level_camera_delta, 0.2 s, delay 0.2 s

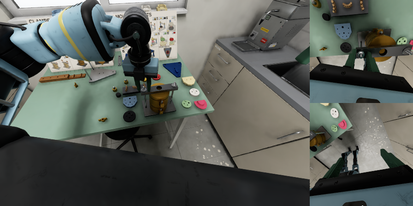R 347 105 178, 0 100 0, 99 0 -14, 110. L -45 305 300, 0 100 1, 99 0 -10, 30. Base. Head 8 54. Camera 1339, 0 81 59, 100 0 0

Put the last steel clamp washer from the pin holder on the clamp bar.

R500500500 L492461498500498501522 B500500500 E499500
